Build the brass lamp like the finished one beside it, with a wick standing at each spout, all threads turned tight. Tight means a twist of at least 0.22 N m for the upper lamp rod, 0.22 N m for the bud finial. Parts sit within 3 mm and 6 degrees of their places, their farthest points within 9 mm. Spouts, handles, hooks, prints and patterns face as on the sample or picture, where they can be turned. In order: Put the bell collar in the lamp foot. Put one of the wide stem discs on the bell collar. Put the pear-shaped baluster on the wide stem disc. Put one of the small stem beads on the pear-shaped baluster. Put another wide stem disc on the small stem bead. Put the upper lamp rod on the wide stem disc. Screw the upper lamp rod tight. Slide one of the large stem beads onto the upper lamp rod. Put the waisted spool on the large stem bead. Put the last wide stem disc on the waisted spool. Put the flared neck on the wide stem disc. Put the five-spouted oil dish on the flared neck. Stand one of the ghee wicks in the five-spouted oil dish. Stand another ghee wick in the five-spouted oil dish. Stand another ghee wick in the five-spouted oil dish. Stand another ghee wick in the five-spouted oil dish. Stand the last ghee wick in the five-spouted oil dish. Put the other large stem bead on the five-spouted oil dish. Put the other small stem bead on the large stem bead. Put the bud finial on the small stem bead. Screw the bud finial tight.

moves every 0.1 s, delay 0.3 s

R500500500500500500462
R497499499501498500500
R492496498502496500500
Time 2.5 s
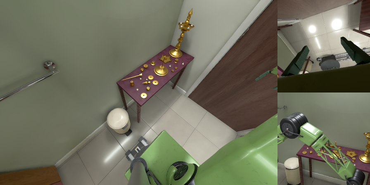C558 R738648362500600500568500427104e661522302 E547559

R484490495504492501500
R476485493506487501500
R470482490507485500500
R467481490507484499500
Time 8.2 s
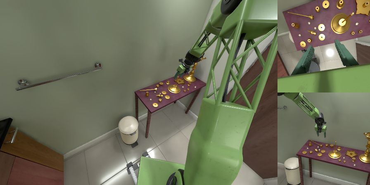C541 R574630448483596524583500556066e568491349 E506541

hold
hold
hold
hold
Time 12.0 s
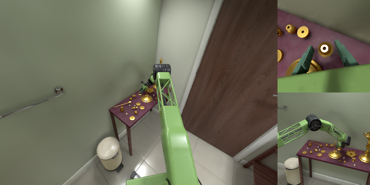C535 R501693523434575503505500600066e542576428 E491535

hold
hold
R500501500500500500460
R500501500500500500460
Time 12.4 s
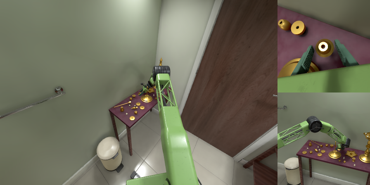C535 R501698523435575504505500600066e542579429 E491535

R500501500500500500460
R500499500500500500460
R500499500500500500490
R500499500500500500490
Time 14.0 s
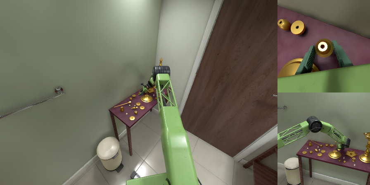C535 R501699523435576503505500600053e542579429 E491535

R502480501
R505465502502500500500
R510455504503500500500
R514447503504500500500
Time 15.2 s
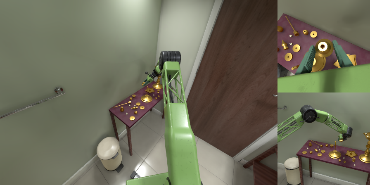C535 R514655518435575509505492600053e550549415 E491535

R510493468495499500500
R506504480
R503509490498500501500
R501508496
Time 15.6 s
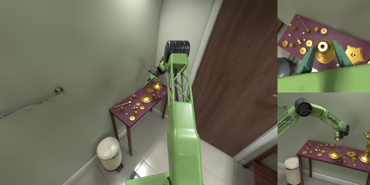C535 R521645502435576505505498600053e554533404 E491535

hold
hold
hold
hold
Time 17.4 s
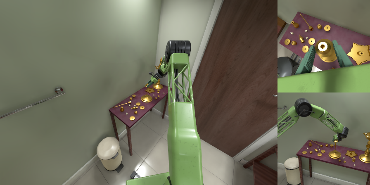C535 R522650497434575503505500600053e555533404 E491535

hold
hold
hold
hold
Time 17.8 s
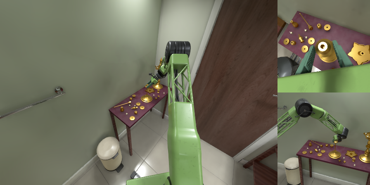C535 R522652498434575503505500600053e555534404 E491535

R500507499
R500516499
R500525500
R500528500
R500530500
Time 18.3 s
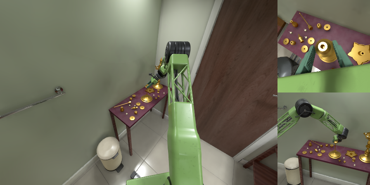C535 R522653498434575503505500600053e555535405 E491535

R501532500
R501531500
R500530499
R500526500
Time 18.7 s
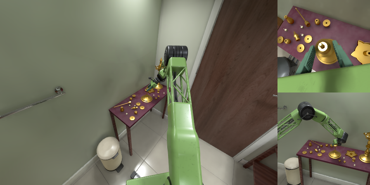C535 R522666498434575503505500600053e556541410 E491535

R500521500
R501514500
R501509500
hold
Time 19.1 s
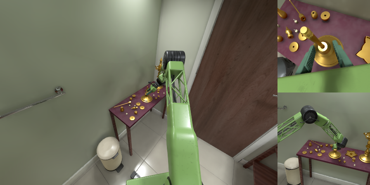C535 R522680498434575503505500600053e556550415 E491535

R500501500
hold
hold
R500499500500500500511
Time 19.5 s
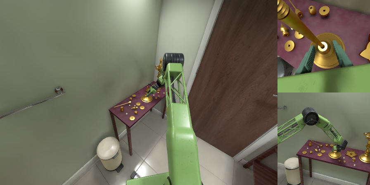C535 R522685498434575503505500600053e556553417 E491535

hold
hold
hold
R501500499
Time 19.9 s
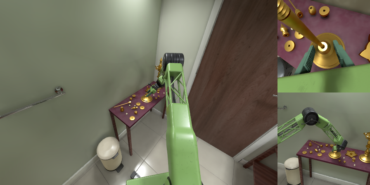C535 R522685498434575503505500600061e556553417 E491535

R505495499
R510489498
R515483491500501500500
R518481481499503500500
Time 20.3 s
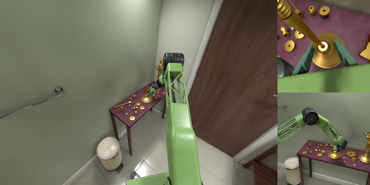C535 R522684497434575503505500600064e556553417 E491535

R514483470498504501500
R507489463498504501500
R493497463499503501500
R479502468
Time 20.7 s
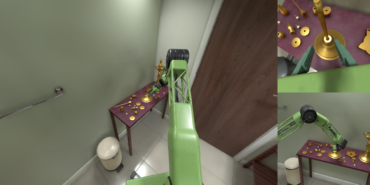C535 R529677492434575505508501600064e560546412 E491535

R466511476
R459514482500498499500
R455517488500497499500
R455518492501497499500
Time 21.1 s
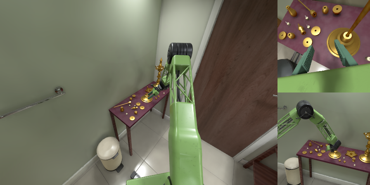C535 R524677477433574506512502599064e560536406 E491535

R459517495501497499500
R465514496501497500500
R475511498501498500500
R485507499
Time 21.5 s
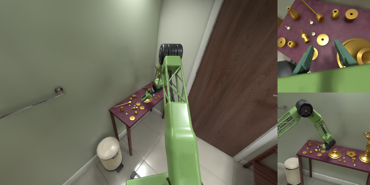C535 R504684472434575505508501600064e547538408 E491535

R493502499500499500500
R498501500500499500500
hold
hold
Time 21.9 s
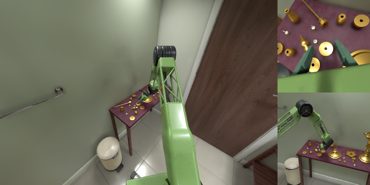C535 R495688471434575504506500600064e538541410 E491535

R500505500
R500511500
R500518500
R500520500
R500517500
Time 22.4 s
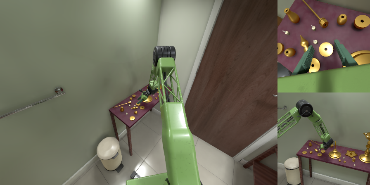C535 R494689471434575503505500600064e538542411 E491535

R500511500
R500506500
hold
hold
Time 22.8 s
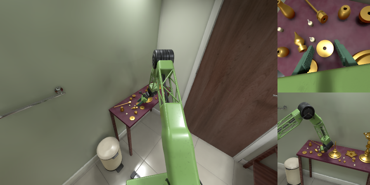C535 R494697471434575503505500600064e538547414 E491535

R500500500500500500460
R500500500500500500490
R500500500500500500460
R500500500500500500460
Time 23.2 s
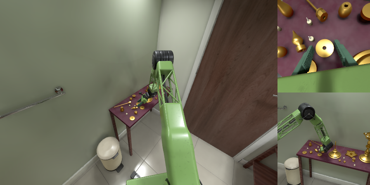C535 R494698471434575503505500600064e538548415 E491535

R500500500500500500460
R500500500500500500490
R500500500500500500490
R500500500500500500490
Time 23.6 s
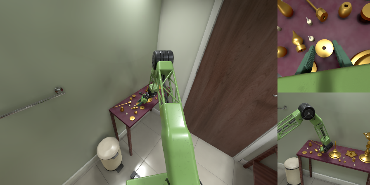C535 R494698471434575503505500600053e538548415 E491535

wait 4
R501491501
R503480501
R509466501500501501500
R515457503499501502500
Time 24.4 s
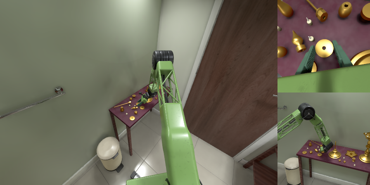C535 R494698471434575503505500600053e538548415 E491535

R521451504
R523451506499500502500
R525451509499501502500
R525452512
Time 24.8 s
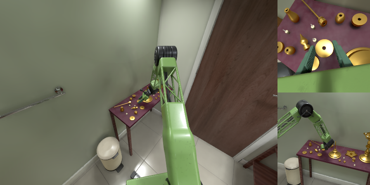C535 R498685472433575504506501600053e541539409 E491535

R525454517
R524457523
R522463531500499499500
R520470536501499498500
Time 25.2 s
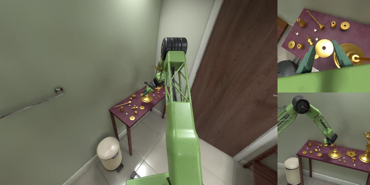C535 R509664475432573503507502600053e549528400 E491535

R514482535
R510492530502500499500
R505503520
R502509509
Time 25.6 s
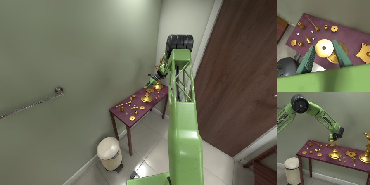C535 R519647488434575503505501600053e554526398 E491535

R501507503500500500500
R500502501
R500499500
hold
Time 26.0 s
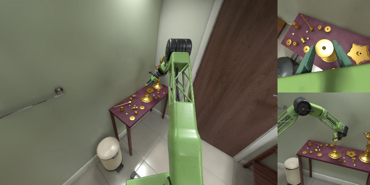C535 R522647497434575504505500600053e555531402 E491535

hold
hold
R500501500
R500503500
R500504500
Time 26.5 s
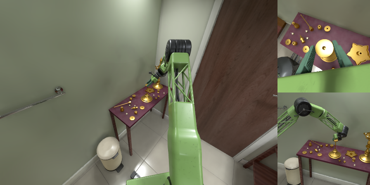C535 R522648498434575503505500600053e555532403 E491535

R500504500
R500504500
R500505500
R500504500
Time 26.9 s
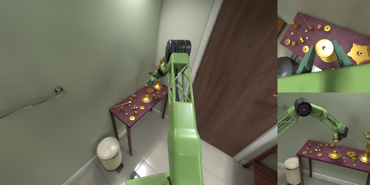C535 R522649498434575503505500600053e555532403 E491535

R500504500
R500503500
R500502500
hold
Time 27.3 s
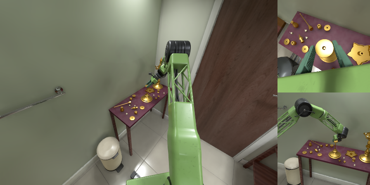C535 R522651498434575503505500600053e555533404 E491535

hold
R500507500
R500516500
R500525500
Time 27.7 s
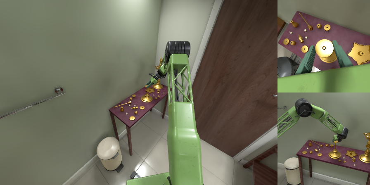C535 R522652498434575503505500600053e555534404 E491535

R500529500
R501532500
R501532500
R500526499
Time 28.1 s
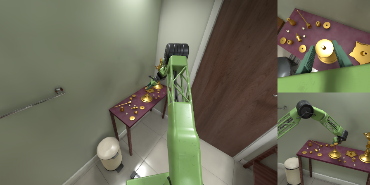C535 R522660498434575503505500600053e555537407 E491535

R500521499
R500515500
R500510500
R500504500
